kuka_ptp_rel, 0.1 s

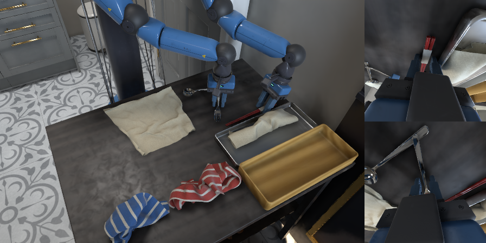R joints -44 40 44 0 -84 -102, 488 187 16, 0 1 -100, 55 83 0, 23. L joints 19 32 57 17 -94 71, 588 324 16, 0 -31 -95, 100 1 0, 28. Torso joints 650. Base. Camera 1104 -284 790, -58 30 -76, 46 89 -1

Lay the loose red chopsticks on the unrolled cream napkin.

R: GRIP(15.9)
L: GRIP(20.9)
